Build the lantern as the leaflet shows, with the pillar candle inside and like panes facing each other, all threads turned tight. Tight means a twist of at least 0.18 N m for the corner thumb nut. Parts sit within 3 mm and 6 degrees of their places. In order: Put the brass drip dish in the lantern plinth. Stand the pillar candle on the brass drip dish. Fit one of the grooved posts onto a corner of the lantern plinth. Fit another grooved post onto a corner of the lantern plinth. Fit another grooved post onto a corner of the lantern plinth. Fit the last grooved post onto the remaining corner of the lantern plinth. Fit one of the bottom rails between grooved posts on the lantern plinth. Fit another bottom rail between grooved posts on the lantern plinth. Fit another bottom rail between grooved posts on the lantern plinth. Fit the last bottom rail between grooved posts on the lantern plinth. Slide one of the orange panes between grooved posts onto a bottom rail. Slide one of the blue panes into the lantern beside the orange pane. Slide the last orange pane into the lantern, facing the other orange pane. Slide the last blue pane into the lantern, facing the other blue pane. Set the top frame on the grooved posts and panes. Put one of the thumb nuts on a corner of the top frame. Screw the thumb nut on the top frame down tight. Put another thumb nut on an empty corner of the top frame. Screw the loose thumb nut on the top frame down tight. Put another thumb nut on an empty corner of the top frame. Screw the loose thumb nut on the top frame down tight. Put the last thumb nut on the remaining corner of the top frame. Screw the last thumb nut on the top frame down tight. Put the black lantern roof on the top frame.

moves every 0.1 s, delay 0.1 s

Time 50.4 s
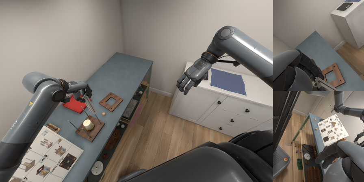C549 R567600340500600500413500450064t517506624i527587625m506587625r484587621e620562276 L434617336500600500456499410017t517470623i525437624m506438624r486442621e396602237

L501505500
L501505500
L501505500
L500504500
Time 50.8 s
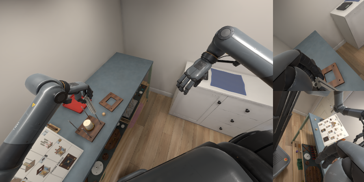C549 R567600340500600500413500450064t517506624i527587625m506587625r484587621e620562276 L435619336500600499456499410017t517470623i525437624m506438624r486442621e397603237

L500504500
L500504500
L500505500
L500505500
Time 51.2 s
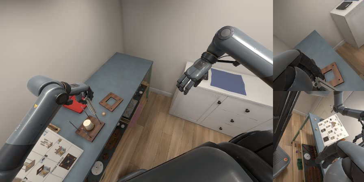C549 R567600340500600500413500450064t517506624i527587625m506587625r484587621e620562276 L435621337500600500456499410017t517470623i525437624m506438624r486442621e397603236

L500505499
hold
L500501500
hold
